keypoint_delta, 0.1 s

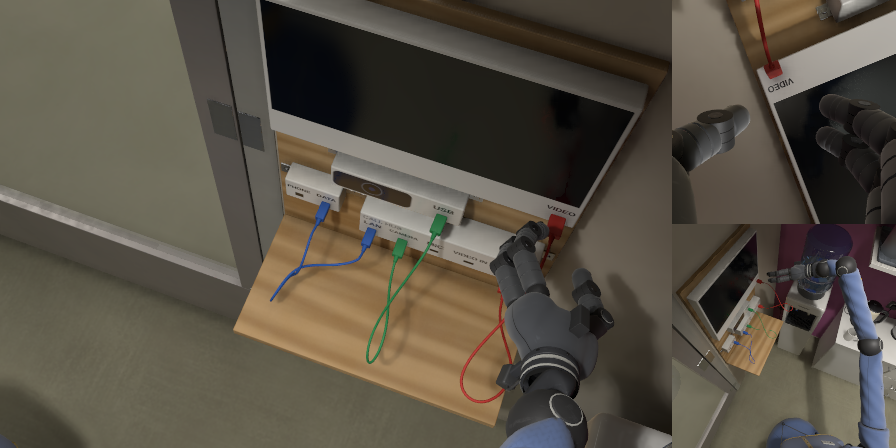R 270 957 405, 24 46 86, -80 -41 44, 58, tips 0 -41 177, 15 39 178, -15 40 178. Base. Camera 1398, 1 90 43, 100 -1 0

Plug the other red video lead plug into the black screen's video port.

R477479453505496502497491504t500499500i500501500m500501500 B500500500
